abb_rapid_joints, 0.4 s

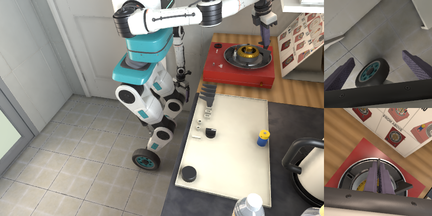R joints 96 -6 -96 53 -90 72 -151, 597 99 925, 27 16 -95, 51 -86 0, 5. L joints 6 19 -93 21 108 -7 47, 100 319 288, -2 -6 -100, 88 -48 1, 128. Torso joints 319. Base. Camera 463 -1016 1512, -27 67 -69, 95 30 -8
T_ROB_R: MoveAbsJ [96.3,-6.1,-95.9,53.2,-90.1,72.4,-150.5], vmax, fine, tool0;
T_ROB_R: g_MoveTo 5.4;
T_ROB_L: MoveAbsJ [5.9,18.9,-92.6,20.6,107.7,-6.6,46.6], vmax, fine, tool0;
T_ROB_L: g_MoveTo 128.0;
Set_torso [319.2];
Set_base [0.0,0.0,0.0];

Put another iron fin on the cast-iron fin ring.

T_ROB_R: MoveAbsJ [96.3,-6.1,-95.9,53.1,-90.1,72.4,-150.6], vmax, fine, tool0;
T_ROB_R: g_MoveTo 17.4;
Set_base [-0.1,0.0,0.0];
